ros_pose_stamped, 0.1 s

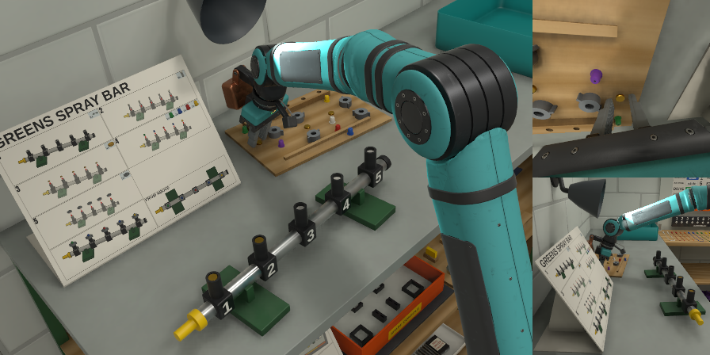R 906 -21 25, 33 12 -94, -34 94 0, 27. Base. Camera -133 446 782, 72 -33 -61, -49 -87 -10
pose: {position: {x: 0.9058, y: -0.0206, z: 0.0246}, orientation: {x: -0.172, y: 0.969, z: 0.033, w: 0.176}}
gripper: {position: 0.0268}
base: {forward: 0.0000, left: 0.0000, turn_left: 0.000}

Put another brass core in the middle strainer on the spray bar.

pose: {position: {x: 0.9059, y: -0.0206, z: 0.0245}, orientation: {x: -0.172, y: 0.969, z: 0.033, w: 0.176}}
gripper: {position: 0.0128}
base: {forward: -0.0001, left: 0.0001, turn_left: 0.000}
